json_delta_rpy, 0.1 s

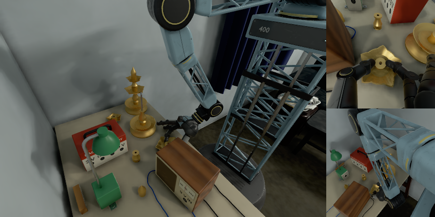R 484 -179 788, 69 -23 -69, -29 -96 4, 26, tips 0 -26 175, 30 121 160, 0 23 178, -30 120 161. Camera 862 206 1415, -51 -61 -61, -78 62 4

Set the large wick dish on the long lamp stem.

{"arm": {"position": {"x": 0.1, "y": 0.0, "z": 6.9}, "grip": 0.07, "index": {"index_x": 0.0, "index_y": -2.0, "index_z": 1.8}, "middle": {"middle_x": 0.0, "middle_y": -1.3, "middle_z": 0.6}, "ring": {"ring_x": 0.0, "ring_y": -3.1, "ring_z": 2.6}}}
